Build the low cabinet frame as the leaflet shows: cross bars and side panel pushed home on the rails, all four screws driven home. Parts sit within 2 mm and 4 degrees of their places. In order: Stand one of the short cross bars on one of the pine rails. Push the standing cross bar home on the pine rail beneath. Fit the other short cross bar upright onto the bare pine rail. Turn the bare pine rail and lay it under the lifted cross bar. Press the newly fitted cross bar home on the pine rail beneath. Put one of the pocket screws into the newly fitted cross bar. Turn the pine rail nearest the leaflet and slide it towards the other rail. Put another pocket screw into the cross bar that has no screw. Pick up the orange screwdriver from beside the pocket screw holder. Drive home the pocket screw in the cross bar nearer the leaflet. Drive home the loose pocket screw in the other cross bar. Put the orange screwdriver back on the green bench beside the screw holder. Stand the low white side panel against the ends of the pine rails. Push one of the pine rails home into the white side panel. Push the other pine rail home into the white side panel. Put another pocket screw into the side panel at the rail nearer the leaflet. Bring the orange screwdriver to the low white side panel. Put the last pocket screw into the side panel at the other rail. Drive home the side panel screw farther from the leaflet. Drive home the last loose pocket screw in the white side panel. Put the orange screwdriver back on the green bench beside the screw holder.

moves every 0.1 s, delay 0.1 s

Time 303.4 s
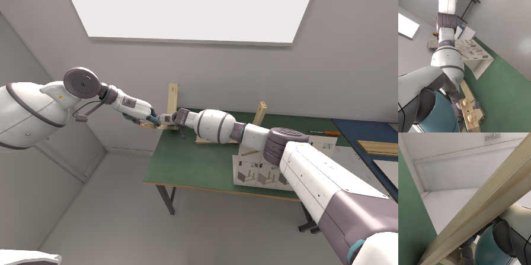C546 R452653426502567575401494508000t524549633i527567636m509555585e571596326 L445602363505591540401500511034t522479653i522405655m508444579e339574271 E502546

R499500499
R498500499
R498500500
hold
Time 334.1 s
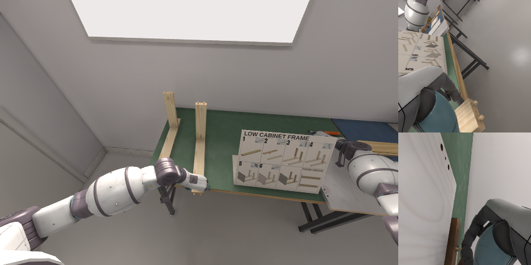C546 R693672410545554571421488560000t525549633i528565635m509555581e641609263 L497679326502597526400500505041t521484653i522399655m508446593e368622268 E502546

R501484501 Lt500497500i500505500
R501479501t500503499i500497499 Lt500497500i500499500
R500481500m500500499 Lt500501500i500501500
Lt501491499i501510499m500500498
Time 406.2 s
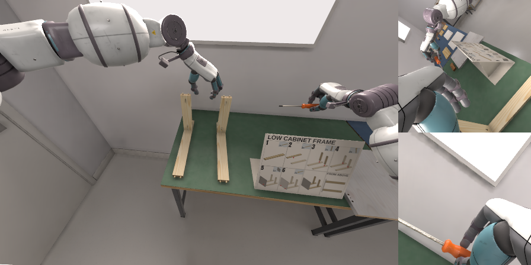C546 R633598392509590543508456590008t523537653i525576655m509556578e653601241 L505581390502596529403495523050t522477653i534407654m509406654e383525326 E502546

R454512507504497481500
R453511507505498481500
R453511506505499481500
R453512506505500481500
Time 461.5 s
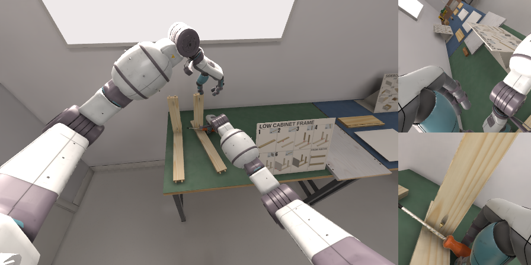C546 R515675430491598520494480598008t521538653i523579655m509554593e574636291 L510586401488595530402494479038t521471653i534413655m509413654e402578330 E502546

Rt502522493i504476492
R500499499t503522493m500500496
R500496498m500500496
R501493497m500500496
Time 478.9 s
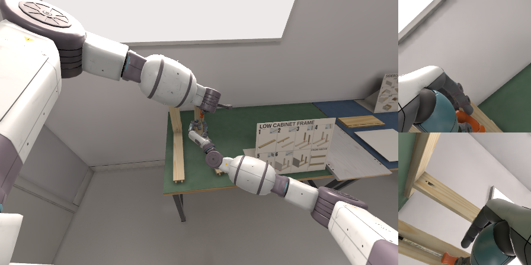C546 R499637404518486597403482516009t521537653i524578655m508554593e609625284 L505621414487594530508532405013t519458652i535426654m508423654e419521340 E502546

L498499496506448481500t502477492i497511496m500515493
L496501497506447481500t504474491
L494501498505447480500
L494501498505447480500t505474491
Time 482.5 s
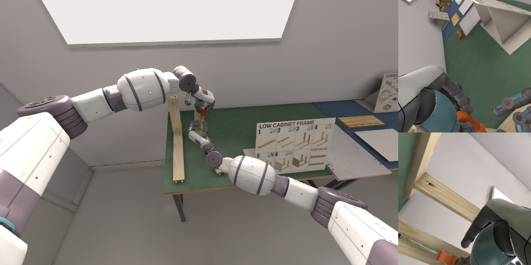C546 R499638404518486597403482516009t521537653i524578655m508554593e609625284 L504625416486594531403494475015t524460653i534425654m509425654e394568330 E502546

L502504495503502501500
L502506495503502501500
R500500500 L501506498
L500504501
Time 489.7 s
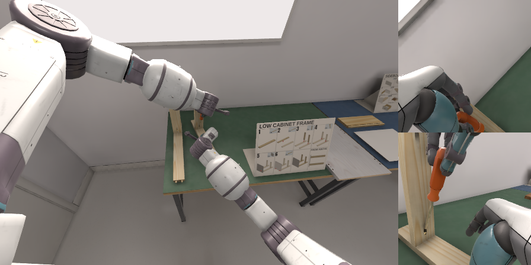C546 R509667404482583554578479559056t521506654i521610655m508554593e571650269 L505628416483594531490530405014t521460653i534426654m508424653e420522340 E502546

R499507504493522514500e470498513
R498506503494517510500e476497511
R499502502497510505500e489496509
hold
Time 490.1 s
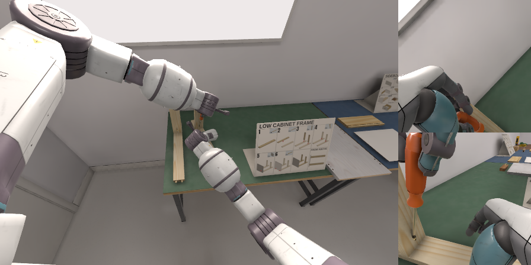C546 R509669405480583552593500536056t521506654i521610655m508554593e560649274 L505628416483594531490530405014t521460653i534426654m508424653e420522340 E502546

hold
hold
hold
hold
hold
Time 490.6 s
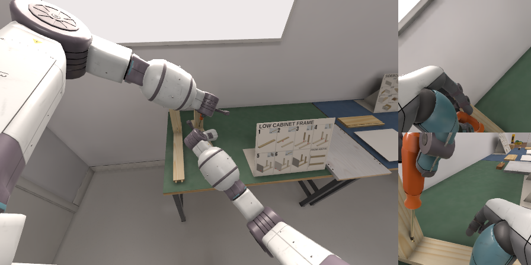C546 R509669405481583552594500534056t521506654i521610655m508554593e559648275 L505628416483594531490530405014t521460653i534426654m508424653e420522340 E502546

R500501502
hold
hold
hold
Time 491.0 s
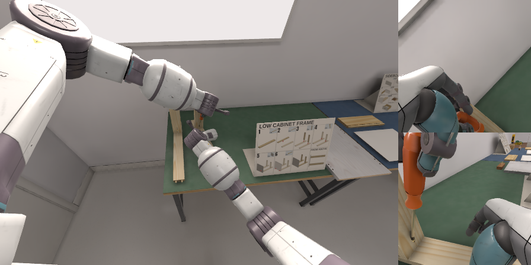C546 R509670405481583552594500534056t521506654i521610655m508554593e559648275 L505628416483594531490530405014t521460653i534426654m508424653e420522340 E502546

R499507503t500501500i500499500
R498513505t500504500i500496500
R498517506
R498516504i500496500
R499514502t500503500i500496500
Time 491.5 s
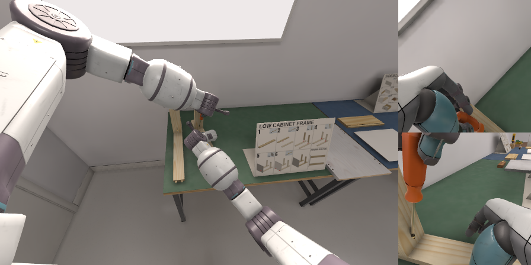C546 R508673407481583552594500534051t521509654i521607655m508554593e558648276 L505628416483594531490530405014t521460653i534426654m508424653e420522340 E502546

R499510501t500503500i500496500
R500505501t500503500i500496500
Rt500503500i500498500
Rt500501500i500498500
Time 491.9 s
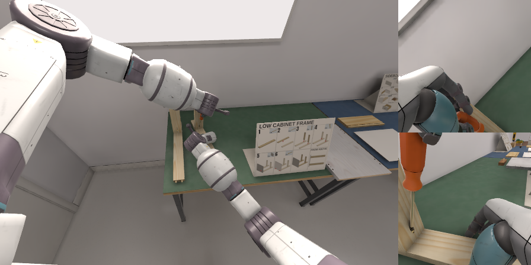C546 R508677407481583552594500534046t521512654i521602655m508554593e557648275 L505628416483594531490530405014t521460653i534426654m508424653e420522340 E502546

Rt501510499i501489499m500500498
Rt501521498i502478498m500499496
Rt502531495i504470494 Lt504472489i497513495m500512495
Rm500500496
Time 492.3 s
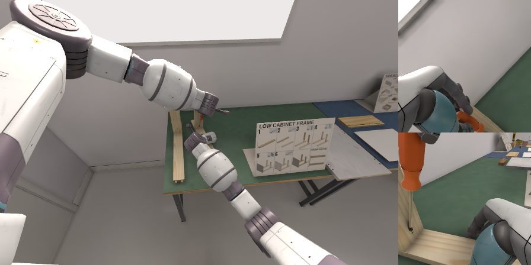C546 R508678407481583552594500534034t522520653i522595654m508554590e557649275 L505628416483594531490530405014t521460653i534426654m508424653e420522340 E502546

Rt502530494i504471493m500500496
Rm500500496
Rm500500496
Rt502529494m500500496
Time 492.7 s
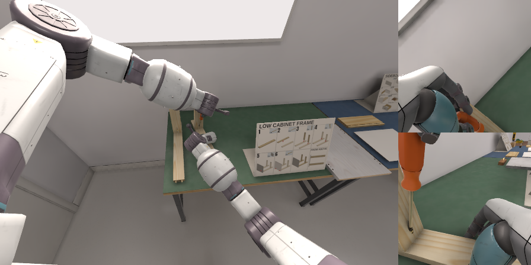C546 R508678407481583552594500534033t522520653i522594654m508554585e557649275 L505628416483594531490530405015t521460653i533426654m509424653e420522340 E502546

hold
Rm501500497 L499504501499498499500
L498503505500490496500
Rm500501498 L497501509502481493500
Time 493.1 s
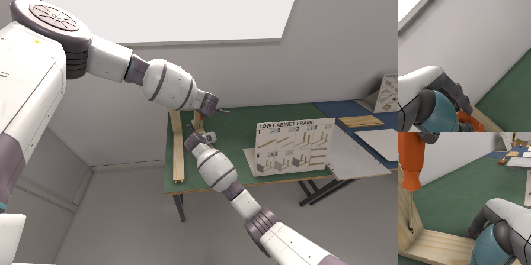C546 R508678407481583552594500534033t522521653i522594654m509554581e557649275 L505628416484594531492530405015t521460653i533426654m509424653e420522340 E502546

L498500508502480493500
R500501501 L499498504501483495500
Rm500501499 L500495499501488497500
L501491496501490497500
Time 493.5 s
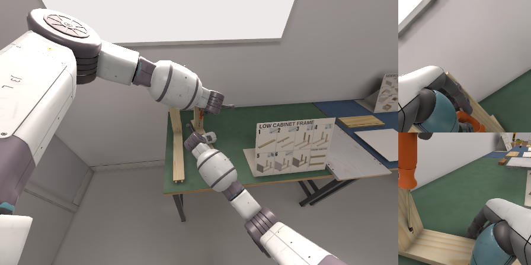C546 R508677407481583552594500534033t522520653i522594654m509555580e557648275 L504627418485594529519532407014t521459652i533425654m509424654e423526341 E502546

L501487493503480493500t503475491i498512496m499512495
L500486491504467487500t502481494i498509497m500509497
L499489491505456483500t503480493i498510496
L497493493505451481500t503477492i498512496m500511496
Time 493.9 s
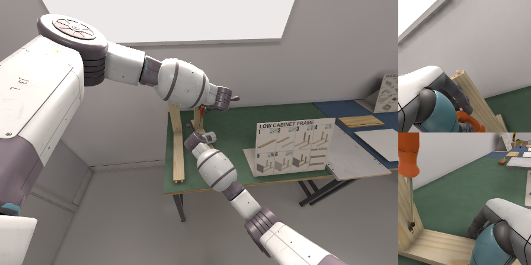C546 R508678407481583552594500534034t522520653i522594654m509555579e557648275 L505622415488595529552531420015t521459652i533425654m509424654e427527342 E502546

L496497495505449480500t503474490i498514495m499513494
L494500497504448480500t504473490m499514494
L493501498503448480500e517524503
L493502499503448480500e515512502
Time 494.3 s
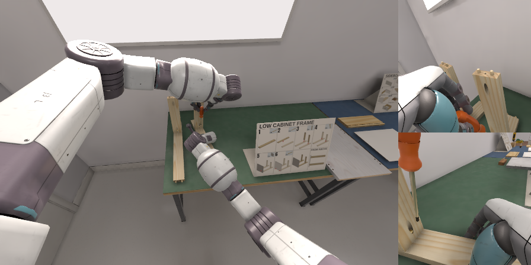C546 R508678407481583552594500534034t522520653i522594654m509555579e557648275 L503620413496595529596512476014t521459652i534425654m509424654e433538344 E502546

L494500499502449480500e513500501
L496500499502449480500e507503500
L496499499501449480500e498512499
L496502499500449480500e490520499
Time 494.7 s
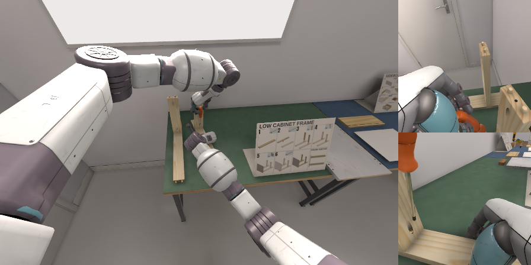C546 R508678407481583552594500534034t522520653i522594654m509555579e557648275 L501620413501594533588483545014t522459652i534425654m509424654e437541344 E502546

L496501500500449480500
L498501500500449480500
L499500500500449480500
L500500500500449480500
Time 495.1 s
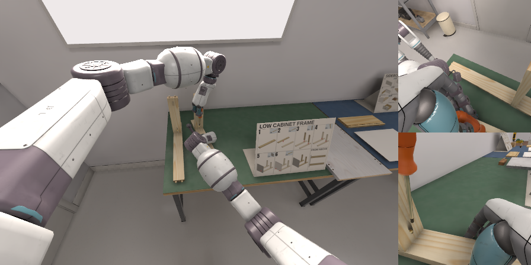C546 R508677407480583552594500535034t522520653i522594654m509555579e557648275 L500621412503594535531466589014t522459652i534425654m509424654e432549343 E502546

L500500500500450481500
L501499500500450482500e458524488
L503499501501449482500
L504499501501449482500
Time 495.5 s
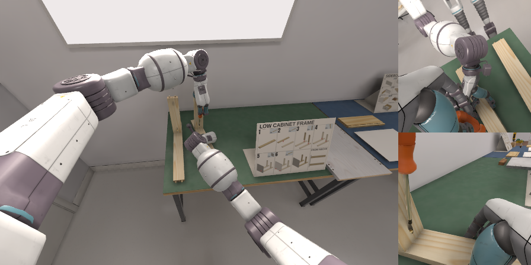C546 R508677407480583552594500535034t522520653i522594654m509555579e558648275 L501620412499593537459466584014t522459652i534425654m509424654e418557340 E502546

L505499501502449482500
L505499501502450483500
L506499501503453484500
L506499501503456486500e471513484
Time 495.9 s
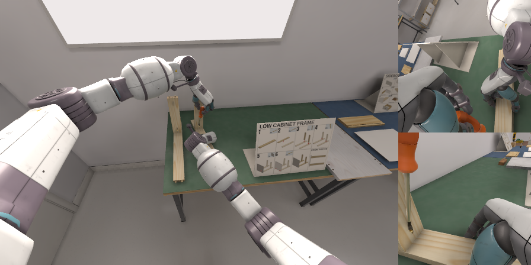C546 R508677407480583552594500535034t522521653i522594654m509555579e558648275 L503620413492593537409479534014t522459652i534425654m509424654e402564334 E502546

L507500501503461488500e482522486
L507503503503467490500e491523490
L505505507503478494500
L500509509502489497500
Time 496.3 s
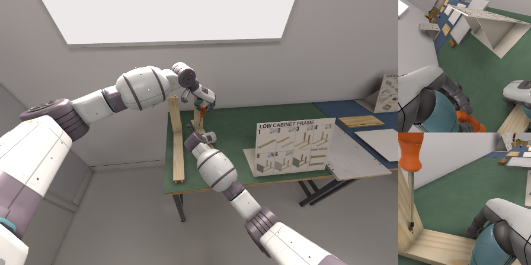C546 R508677407480583552594500535034t522521653i522594654m509555579e557648275 L505621414487593534402492484014t522459652i534425654m509424654e394570329 E502546

L498510509
L497510507t504477492i497513496m499512495
L499506504t503482494i498510497m500510496
hold
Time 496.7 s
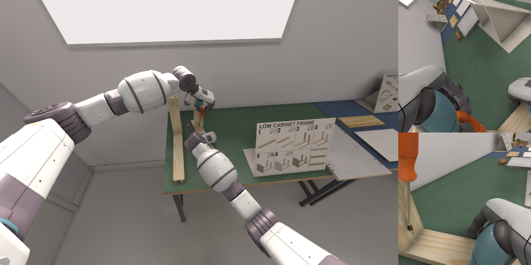C546 R508677407481583552594500534034t522521653i522594654m509555579e557649275 L504625417486593535403493479014t522459652i534425654m508424654e395573329 E502546

hold
L500500500
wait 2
L498501500501501498500
L497501501502502497500
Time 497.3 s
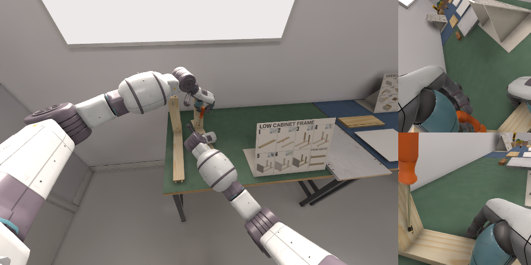C546 R508677407481583552594500535034t522520653i522594654m509555579e557648275 L504625417486593535402494479015t522459652i534425655m509423654e395573329 E502546

L497502501502501498500
L499502502
L500502501
hold
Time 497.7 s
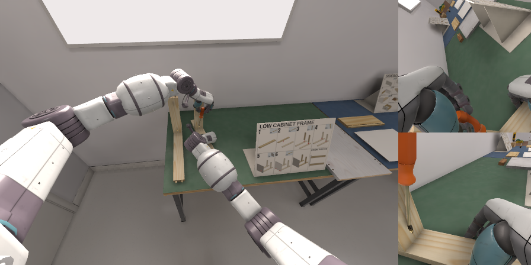C546 R508677407481583552594500534034t522521653i522594654m509555579e558648275 L504626418489592537402497480015t522459652i534425655m509423654e393575327 E502546

hold
L499501500
L499503501
L500504501
L500504501500501500500
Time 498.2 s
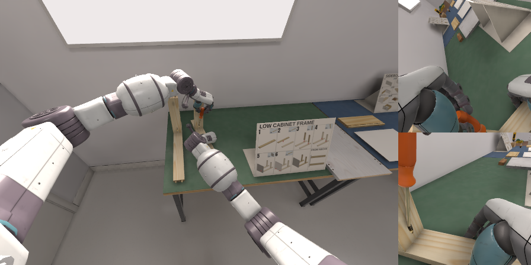C546 R508677407481583552594500534034t522521653i522594654m509555579e557648275 L503627418489592537402497480015t522459652i534425655m509424654e393575327 E502546

L499505501499506502500t503479493i497512496m499511495
L498506502498512504500t503476492i497513495m499513494
L498507503497520507500t503473490i497515494m499514493
L499507503496526509500m499514494
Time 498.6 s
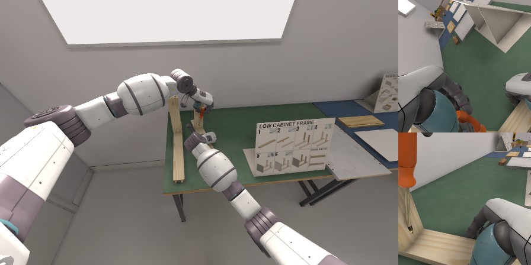C546 R508678407481583552594500534034t522521653i522594654m509555579e557648275 L504627418490592537401494488014t522459652i534425654m509424654e395575328 E502546

L499506503496530510500
L499506503496531511500i497514495
L498506504496531511500
L499506504495529510500
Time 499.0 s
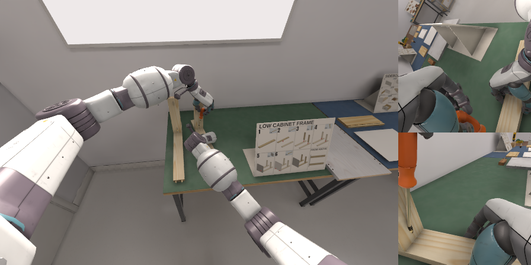C546 R508678407481583552594500535034t522521653i522594654m509555579e557649275 L503627418493593537405482526014t522459652i534425654m508424654e403572333 E502546

L499506503496519507500
hold
hold
hold
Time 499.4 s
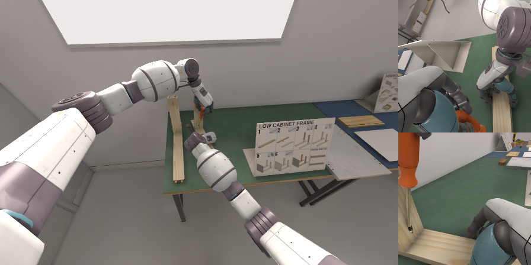C546 R508678407481583552594500535034t523520653i522594654m509555579e557649275 L503627418494594534418476552014t522459652i533425654m508424654e411569337 E502546

L498506504498514505500
L499506504497528510500
L501507504496536512500
L501507504495536513500
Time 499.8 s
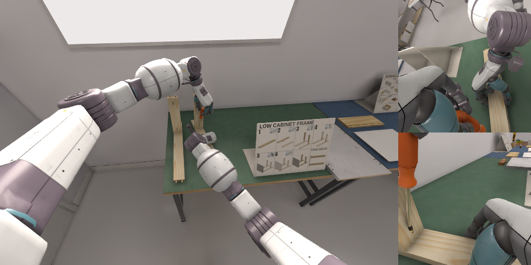C546 R508677407481583552594500534034t523521653i522594654m509555579e558649275 L503627419495594534430472566014t522459652i533425654m508424654e418566339 E502546

L499507503495536514500
L499507504495536514500
L500506503495536514500
L500506503495536514500
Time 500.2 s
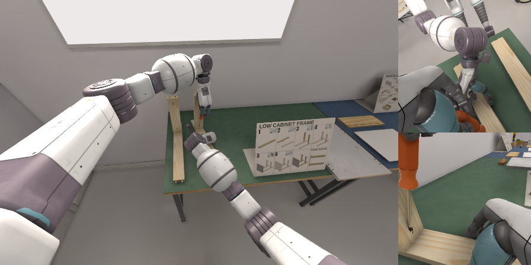C546 R508677407481583552594500534034t523520653i522594654m509555579e557649275 L503627419495595531476469592014t522459652i533425654m508424654e436560343 E502546

L500506503496537513500
L500506503496537513500t499475491i498517495m500512495
L500506502496537514500
L501506502496534513500
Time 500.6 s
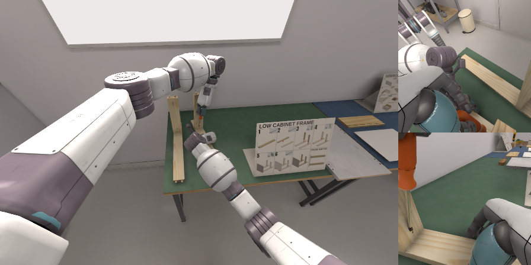C546 R508677407481583552594500534034t523520653i522594654m509555579e557649275 L503627419494596528528475593013t527458652i533423655m508427653e450556344 E502546

L501505502497522509500t494476491i497518493m500508496
L500505502499510504500
Lt492477491
hold
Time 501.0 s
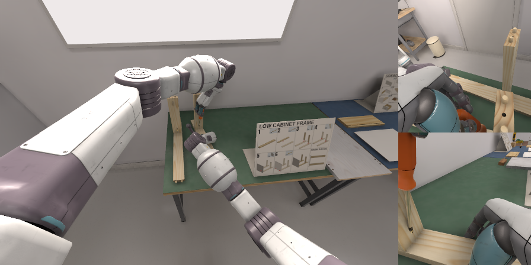C546 R508677407481583552594500535034t523520653i522594654m509555579e557649275 L504627419491596527558483579010t529457652i534424655m507428652e456554344 E502546

hold
L500506501498515505500t491477491
L500506501496529510500
L501506501496537513500t489477491
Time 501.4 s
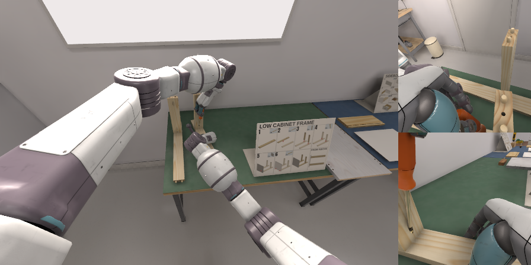C546 R508677407481583552594500535034t522520653i522594654m509555579e557649275 L503627419491596527564485576010t528457652i534424655m507428652e456553344 E502546

L501506501496537513500
L501506501496537512500
L500506501495537512500
L500506501495538512500
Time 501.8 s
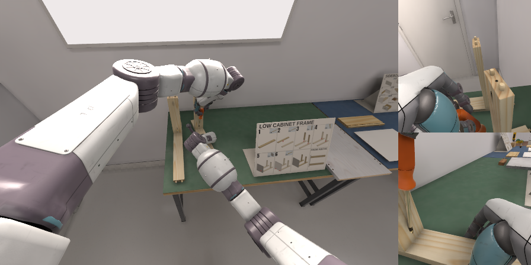C546 R508677407481583552594500535034t522520653i522594654m509555579e557648275 L504627419488596527593502536010t527457652i534424655m507428652e455549344 E502546

L501506500495538512500t490477491m501508497
L500506500496538512500
L500506500496538512500
L500505500495538512500t490477491
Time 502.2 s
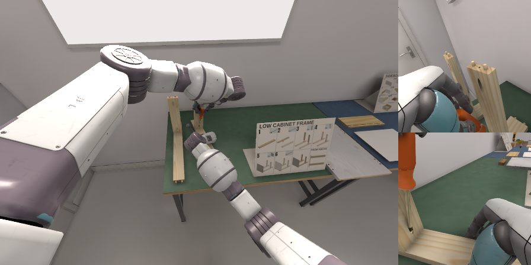C546 R508677407481583552594500535034t522520653i522594654m509555579e557648275 L504628419485595527597519485011t525457652i534424654m507428652e449541345 E502546

L500506500495537512500
L500506500495538512500e470489498
L499505500495538511500e464494497
L499505500495538511500e457501496
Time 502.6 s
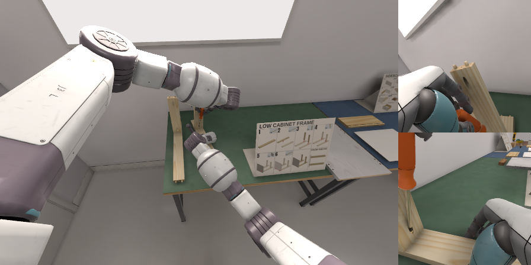C546 R508677407480583552594500535034t522520653i522594654m509555579e557648275 L504628419483594529573532439011t523457652i535425654m507427653e441533344 E502546

L499505500495538511500e460496495
L500505499495538511500
L500505500495538511500
L499505500495538511500
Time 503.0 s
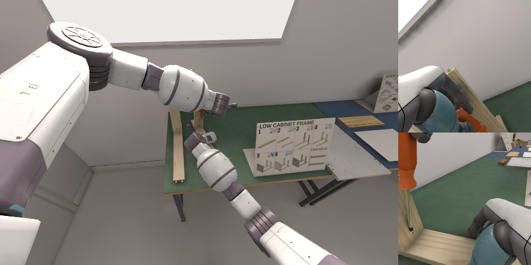C546 R508678407481583552594500535034t522520653i522594654m509555579e558648275 L504628419482593532528536411011t522458652i535425654m507427653e427530343 E502546

L498505499495536510500
L498505499496524506500m501507497
hold
hold
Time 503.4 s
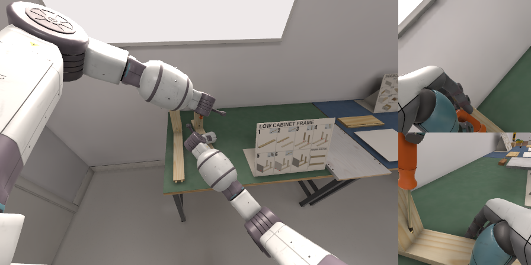C546 R508678408481583552594500534034t522520653i522594654m509555579e558648275 L504628419484592534482531407011t522458652i535425654m508427653e417523340 E502546

hold
L500505500498509502500
L500504500497515504500e487500497
L499503500499503501500e489513499
